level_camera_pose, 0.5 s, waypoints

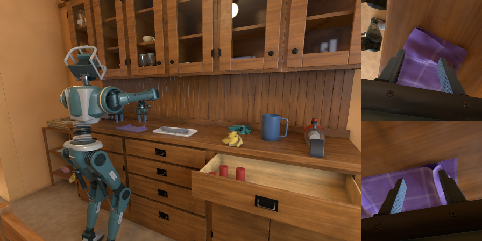R -358 351 1757, 0 100 0, 84 0 -54, 56. L -571 342 1772, 1 100 0, 40 0 92, 56. Base. Camera 599, -1 20 98, 100 3 0
R410588689500600500584500446056 L357586693501600500540500592056 B500500500

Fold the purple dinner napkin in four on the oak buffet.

R406589692 L360587687501600500484500599056
